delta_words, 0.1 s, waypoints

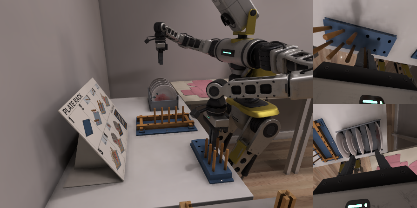R 22 165 1210, 0 100 0, -10 0 100, 58. L 200 383 590, 0 100 0, -11 0 99, 8. Base. Camera 447, -1 35 94, 100 3 0

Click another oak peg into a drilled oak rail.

R right 0 ccw 1 L left 28 up 18 away 22 tipaway 0 close 8 B500500500
